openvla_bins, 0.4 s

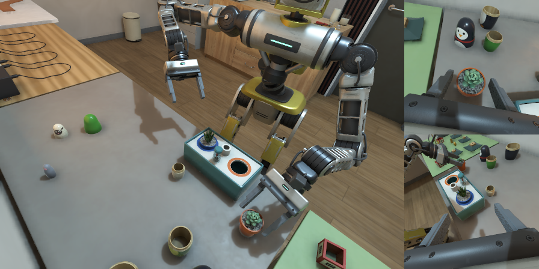R -46 -125 702, 24 97 -10, -92 19 -35, 90. L 134 209 532, -72 69 8, -54 -62 57, 73. Base. Camera 572, 10 -72 -68

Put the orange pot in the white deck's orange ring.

128 128 128 128 128 128 208 126 131 130 128 128 128 168 128 128 128
